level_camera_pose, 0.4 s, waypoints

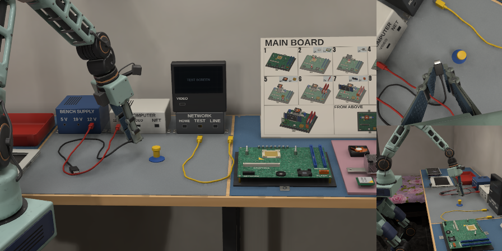R -176 617 1609, 27 94 21, 66 -2 -76, 20. Camera 682, -1 35 94, 100 4 0
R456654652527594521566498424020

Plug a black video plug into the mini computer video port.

R455658671515594530592498461000
